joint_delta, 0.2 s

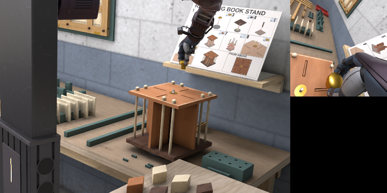R joints 85 43 -112 91 106 -30 -27, 514 -99 373, -3 3 -100, 46 89 1, 30, tips 12 16 105, 20 59 105, 5 59 105, -9 36 47, -18 35 43. Torso joints 923. Base. Camera -729 -1256 696, 65 71 -27, 75 -66 6

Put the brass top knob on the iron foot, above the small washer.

R440498570460584433311485t502519496i500491498m501491497r500500500l500500500 B500500500
